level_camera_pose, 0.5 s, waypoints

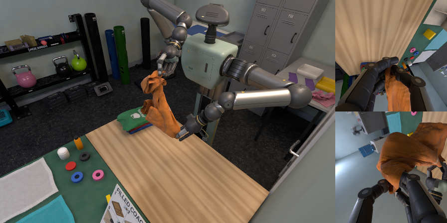R -15 443 761, -36 48 -80, 51 82 26, 0, tips 0 -5 144, 23 -2 145, 0 12 150, -23 -6 143. L 85 736 653, -58 81 11, -60 -34 -72, 0, tips 0 8 145, 23 7 143, 0 -8 149, -23 2 143. Base. Camera 1824, 2 66 75, 100 -3 0
R496611440464548420551582526000t500500500i500500500m500500500r500500500 L521684413442581511440466428000t500500500i500500500m500500500r500500500 B500500500

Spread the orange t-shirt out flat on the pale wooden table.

Rt500512494i500496498m500483493 L519687417442580513440468427000t500486493m500515494
